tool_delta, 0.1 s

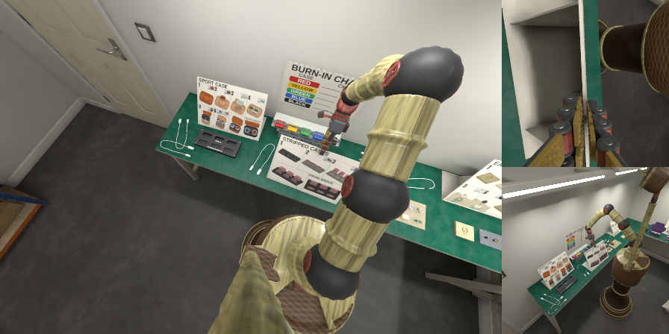R 345 830 399, -18 87 -46, -33 -50 -80, 2. Base. Camera 1086, 0 93 36, 100 0 0

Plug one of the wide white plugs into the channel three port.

R502505498500500500498 B500500500
